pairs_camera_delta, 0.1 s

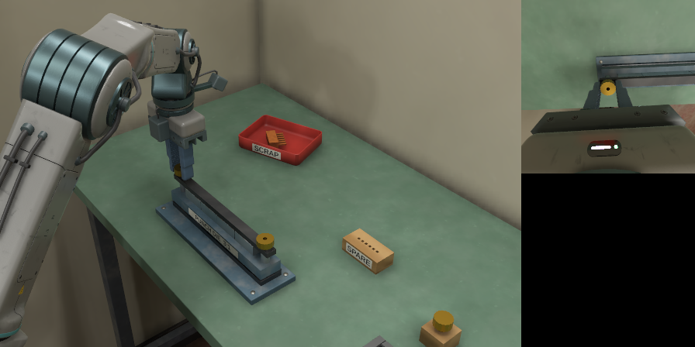R -141 -10 1137, 2 83 56, 64 42 -64, 27. Camera 730, -2 -82 -57

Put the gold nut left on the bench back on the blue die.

position x=+0 y=+1 z=+1 rotation rx=+0.0 ry=+1.2 rz=+0.9 grip=-5
